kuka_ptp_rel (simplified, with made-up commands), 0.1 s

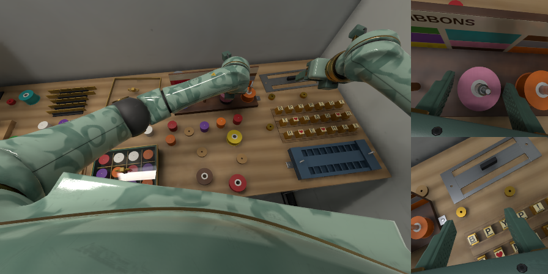R joints 58 52 -56 109 70 -90 -104, 563 -273 176, 57 1 -82, 1 -100 0, 65. L joints 56 0 -65 71 47 -98 -85, 572 -15 65, 50 4 -87, 9 -100 1, 65. Torso joints 354. Base. Camera 122 8 568, 43 6 -90, 14 -99 0

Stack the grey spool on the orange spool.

L: PTP_REL {A1 0.83, A2 -0.05, A3 1.56, A4 2.01, A5 2.19, A6 -3.90, A7 0.96}
